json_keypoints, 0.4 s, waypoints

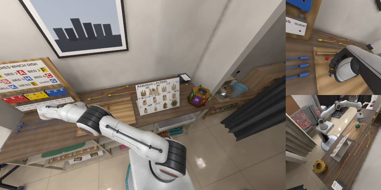R 581 537 845, 0 0 -100, 76 -65 0, 9, tips 22 53 176, 33 83 178, 8 83 178, -15 60 80, -31 59 73. Base. Head -15 48. Camera 18 140 1596, 65 -17 -74, -26 -97 0
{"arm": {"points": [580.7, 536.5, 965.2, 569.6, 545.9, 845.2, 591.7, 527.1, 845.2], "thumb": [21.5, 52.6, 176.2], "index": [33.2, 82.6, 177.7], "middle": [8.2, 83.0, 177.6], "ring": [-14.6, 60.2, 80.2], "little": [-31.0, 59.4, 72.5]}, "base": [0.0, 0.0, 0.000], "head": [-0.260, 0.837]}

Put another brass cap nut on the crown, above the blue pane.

{"arm": {"points": [621.7, 439.1, 1091.8, 613.3, 444.9, 971.8, 629.3, 432.8, 971.8], "thumb": [21.8, 68.4, 171.1], "index": [31.8, 75.3, 175.1], "middle": [8.4, 75.5, 174.2], "ring": [-14.8, 60.0, 80.3], "little": [-30.3, 59.3, 72.4]}, "head": [-0.261, 0.837]}
